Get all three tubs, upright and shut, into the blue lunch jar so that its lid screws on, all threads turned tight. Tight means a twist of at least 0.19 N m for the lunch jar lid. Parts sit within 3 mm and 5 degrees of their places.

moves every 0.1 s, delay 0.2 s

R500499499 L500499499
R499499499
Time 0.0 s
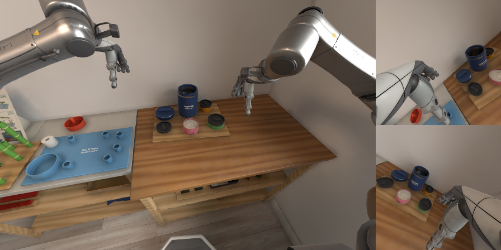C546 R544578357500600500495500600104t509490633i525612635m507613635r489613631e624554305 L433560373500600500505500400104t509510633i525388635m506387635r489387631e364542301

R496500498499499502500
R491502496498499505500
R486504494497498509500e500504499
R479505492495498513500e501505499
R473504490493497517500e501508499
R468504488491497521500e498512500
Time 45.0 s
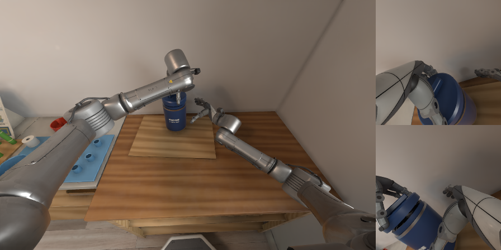C546 R497623400404521518518499598104t506465618i525636618m506636619r489637614e588624294 L479602405499600499533499406104t507525626i525388633m507384632r489386630e419574328

R471508503t500506505i500496504m500495504r500495504e470506507 L499506499t495472508
R477505503i500495504m500495504r500495504e477503507 L499505498t495472508
R480503502t500503502i500495504m500496504r500496503e479502506 L500505498t495472508
R486502501t500502501 Lt495472508
L500501498t495472508i498520504m500509502
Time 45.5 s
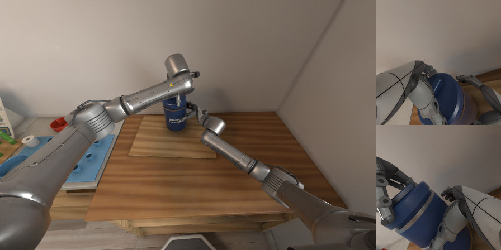C546 R482628403404521518519500598104t507473625i525629624m506628625r489629622e575627297 L479606405499600499533499406104t507525626i525388633m507384632r489386630e419576327

Rt499501500i500498501m500498500r500496503 Lt495472508
Rt499505502i500495502m500496501r500493505 Lt495472508
Rt500499500i500500501m500499501r500498501 Lt495472508i498521504m500510502
Rt500503500i500498502m500497503r500499501 Lt495472508
Rt501505501i500497503m500496503r500497502 Lt495472508
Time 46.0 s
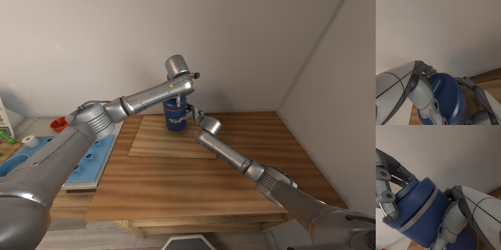C546 R480628403404521519519500598104t507476627i525624627m506625627r489624625e573628297 L479606406499600499533499406104t507525626i525387634m507384632r489386630e419576327

Rt501509504i500494504m500495504r500495503 Lt495472507m500510501
Rt500501500i500495503m500496503 Lt495472507
Rt499511503i500493502m500497500r500496502 Lt495473507
Rt499525505i499485503m500493499 L499501499t495473507i498522503r500504501
Rt500538506i499479504m500490500 Lt495474507
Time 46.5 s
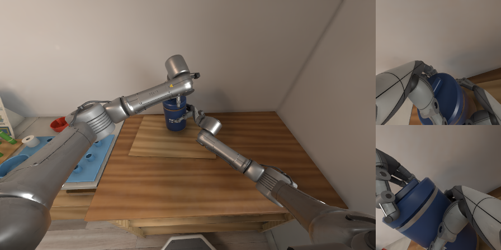C546 R480628403404521519519500598104t508480628i525620631m506619633r489618628e573628297 L479606406499600499533499406104t507525627i525387634m507384632r489385630e419576327

Rt499534506i499482504m500491501r500495501 Lt495474507
Rt500536505i499480506m500488503r500494502 Lt495474507r501505501
Rt500535505 Lt495474507
Rt499533504i499481505m500489502r500495501 Lt494474507
Rt499527504i499483504m500490501r500495501 Lt494474507
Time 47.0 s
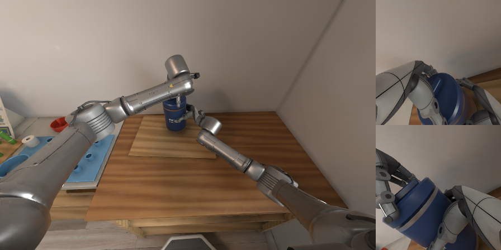C546 R480628403404521518518501598104t508482629i525618631m506618631r489617629e574627298 L479606406499600499533499406104t507525627i525387633m507384632r489385630e419576327

Rt499521504i500487504m500492502r500496501 L500501498500508500500t494474507
Rt499517503i500489503m500493501r500497501 L501501497500518500500t494474507i497522504r500504501
Rt499514502i500490503m500494501r500498501 L501501496500530500500t494474507e475498495
Rt499512502i500491503 L501501495500538500500t494474507
Rt499510502i500492503m500494501r500497501 L501501494500542500500t494474507
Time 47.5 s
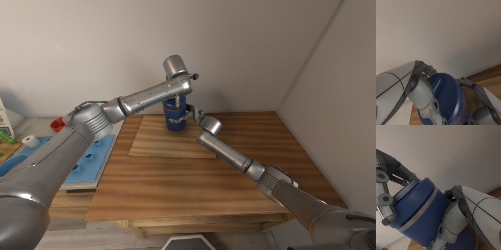C546 R480628403404521518519501598104t508483629i525619631m506619632r489617629e573627297 L479606405498600499517499402104t507525627i525387633m507384632r489386630e414576326

Rt498509501i500491503r500496501 L501501494500543499500t494475507
Rt498510502 L500502494499544499500t494475507i498523504
Rt498511502r500497501 L499502494499544499500t494475507r501504501
Rt498514503i500490503m500493501 L499502494500543499500t494475507
Rt498515503i500489503r500497501 L498502494500543500500t494475507
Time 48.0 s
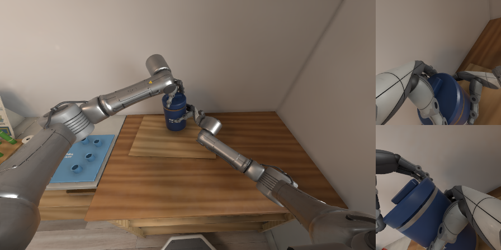C546 R480628404404521519519501598104t508482629i525619631m506619632r489617629e573628297 L480607403498600500446499416104t507525627i525387634m506384632r488386630e402573324

Rt498516503 L498502495499543500500t493475507
Rt498517503r500496501 L497502495499543500500t493475507
Rt498518504i499488504m500492502 L497502495499543500500t493475507
Rt498518504 L497502496499543500500t494479506i498519503m500508501
Rt498518504 L497502496499538500500t497491503i499508502m500503501r500501500
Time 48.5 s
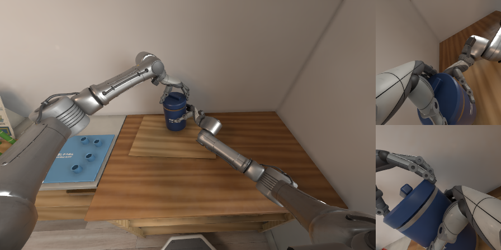C546 R480628404404521519519501598104t508482629i525619631m506619632r489617629e573628297 L479607401499600502403499475104t507525626i525388634m506384632r489386630e406567326

Rt498517503 L498501497499531500500t500501500i500499500m500499500r500499500
Rt498515503i500490503m500493501r500497501 L498500497499520500500
Rt498514503i500491503m500494501 L499499497t500502499i500500499m500500499r500499499
Rt498512502r500498501 L498499498m500499499r500499499
Rt498512502i500492503 L497498499499500500500t500502496i500499499m500498498r500498498
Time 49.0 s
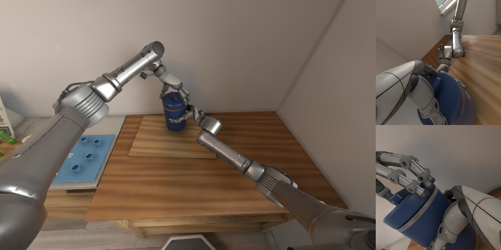C546 R480628403404521519519501598104t508482629i525618631m506618632r489617629e573628297 L477607401500600502404500527104t507527626i525385633m506383632r489385630e419562330

Rt498511502 Lt500505493i500491495m500492494r500492495
Rt498510502r500496501 L499498498499500500500t499511488i499483488m500483487r500487491
Rt498509501 Lt499511489i499480485m500486490r500485489
Rt498509501m500494501 Li500488490m500490493r500488492
Rt498509501i500492502r501497501 Lt500504497i500495497m500497498r500492495
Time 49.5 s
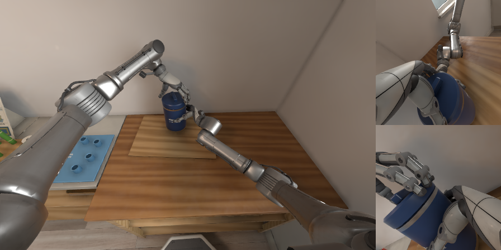C546 R480628403404521519519501598104t508482629i525619631m506619632r489617630e573628297 L477607401500600500404500527104t506533619i525373624m506370622r488374622e421561330

Rt497511502i500491503 Lt500502499
Rt497514503i500489503m500492501 L500499498500491500500t500501500
Rt497518504i499487504m500491502r500496501 L501499498500479500500t500499501
Rt497519504 L501499499500465500500t500498501e461513489
Rt497518504i499488504 L502499499501456499500t500497501
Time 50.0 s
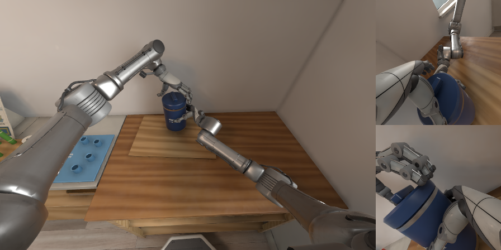C546 R480628403404521519519501598104t508482629i525618631m506618632r489617630e573628297 L477607400499600500402499519104t506537617i525364618m507364618r488363615e415563329

Rt497517503i500489503m500492501 L503500499501451499500
Rt497515503i500490503m500493501r500497501 L504499500501450499500
Rt497512502i500491503 L505499501501450499500
Rt497511502i500492503m500493501 L504500502501450499500
Rt497510502 L503500502501450500500
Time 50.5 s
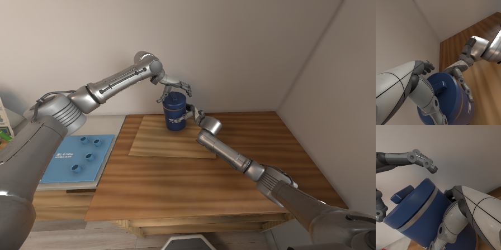C546 R480628403404521519519501598104t508482629i525619631m506618633r489617630e574628297 L478606401499600499418499443104t506533619i525364618m506364618r488363615e399568323

Rt497510501 L502500503501450500500
Rt497509501m500494501 L502499504501450500500
Rt497508501i500492502 L501499503501451500500t500499501i500502502m500500501r500502501
Rt497510502i500491503m500493501 L500499503501457501500t500497505i500505504m500503504r500506504
Rt497513502i500490503m500492501 L499500502500464502500t501492507i500508506m500507506r500509507
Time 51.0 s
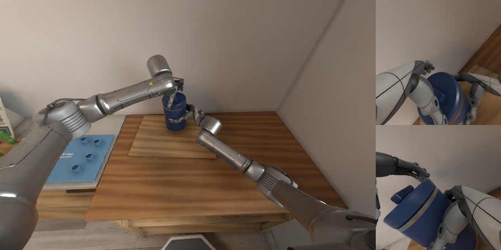C546 R480628403404521519519501598104t508482629i525619631m506619632r489617630e573628297 L479606403501600499491499400104t506533619i525364618m506364618r488363615e408573325

Rt497516503i499489503 L499500500500478501500t501489507i500510508m500510508r500510508
Rt497516503 Lt501489505i500511508m500511508r500511508
Rt497515503m500491502 L499501499500498501500i500511508m500511508r500507505
Rt497517503i500488504r500496501 Lt500502500i500506504m500505504r500505503
Rt497517503 Lt499505497i500503501m500501500r500505503
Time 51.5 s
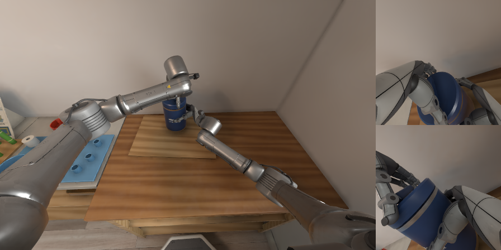C546 R480628403404521519519501598104t508482629i525619631m506618632r489617630e573628297 L479606404501600500533500406104t507523627i525377629m506376629r489377626e417574327

Rt497516503 Lt498492503i500510502m500504499
Rt497515502i500489503 Lt498476508i499518504m500510500r500505501
Rt497513502i499490503m500492501 Lt498468510i499521505m500511502r500507502
Rt497512502i499491503m500493501r501497501 L500501497500501500500t498470509m500510502
Rt497511502 L500501497501508500500t498468508i499520505m500511503r501505501
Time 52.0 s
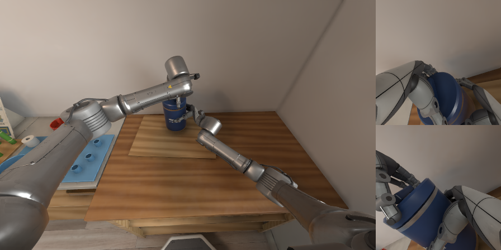C546 R480628403404521519519501598104t508482629i525618631m506618633r489617630e573628297 L479607405500600500534500406104t507522628i525382631m506380630r488381628e417574328

Rt497511502i500491503 L500502497501518500500t498468508m500511502r501505501
Rt497511502r500497501 L500502496501530500500t498468508
Rt497510502i500491503 L500502495501538500500t498469508e469497492
Rt497510502 L500502494501542500500t498468508
Rt497510502i500492503 L499502494500544500500t498468508
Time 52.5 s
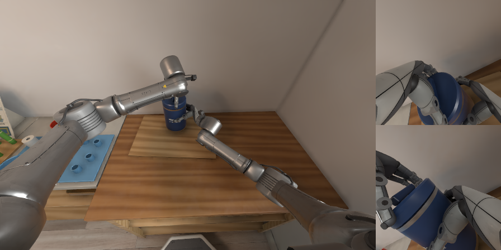C546 R480628403404521519519501598104t508482629i525619631m506618633r489617630e573628297 L479606404500600499511499401104t507522628i526383632m506380631r489382628e411574326

Rt497509501 L498502494500544499500t498468508i498519504
Rt497509501m500494501 L498502494500543499500t498468508
Rt497508501 L497502495500543499500t498469508
Rt497510502 L497502495500543499500t498469508
Rt497512502i500490503m500493501 L497502496500543499500t498469508
